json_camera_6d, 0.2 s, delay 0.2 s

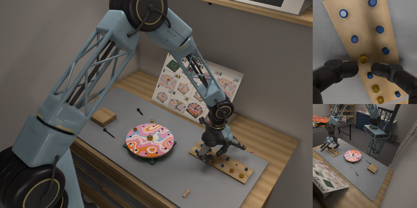R 240 218 1176, 7 77 63, 88 -35 33, 19, tips 0 -22 158, 30 125 157, 0 20 160, -30 125 157. Camera 1778, 2 -80 -59
{"arm": {"position": [0.240, 0.218, 1.176], "rotation": [-0.476, -0.527, 0.704, 0.877, -0.349, 0.331], "gripper": 0.019, "thumb": [0.000, -0.022, 0.158], "index": [0.030, 0.125, 0.157], "middle": [0.000, 0.020, 0.160], "ring": [-0.030, 0.125, 0.157]}}

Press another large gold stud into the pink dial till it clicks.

{"arm": {"position": [0.239, 0.226, 1.182], "rotation": [-0.474, -0.528, 0.705, 0.878, -0.349, 0.328], "gripper": 0.019, "thumb": [0.000, -0.022, 0.158], "index": [0.030, 0.124, 0.156], "middle": [0.000, 0.021, 0.160], "ring": [-0.030, 0.124, 0.157]}}
